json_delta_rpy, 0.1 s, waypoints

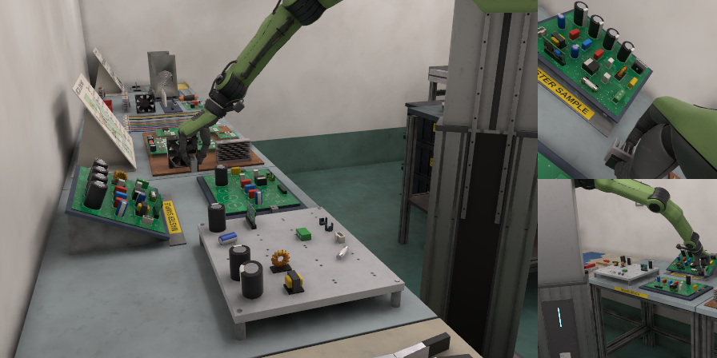R 156 -724 40, 1 -8 -100, 70 -71 6, 5, tips 16 33 124, 16 62 125, 7 45 63, -10 43 56. Base. Camera 1205 -19 414, -86 -40 -33, -41 91 -2

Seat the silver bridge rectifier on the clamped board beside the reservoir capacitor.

{"arm": {"position": {"x": -38.6, "y": 11.1, "z": -2.8}, "rotation": {"roll": 7.9, "pitch": -2.6, "yaw": -3.7}, "grip": 0.00, "thumb": {"thumb_x": 2.4, "thumb_y": 18.9, "thumb_z": -7.0}, "index": {"index_x": 2.8, "index_y": -18.6, "index_z": -6.8}, "middle": {"middle_x": -0.1, "middle_y": 0.2, "middle_z": 0.8}, "ring": {"ring_x": 0.0, "ring_y": 0.0, "ring_z": -0.1}}, "base": {"forward": 0.1, "left": 0.0, "turn_left": 0.0}}
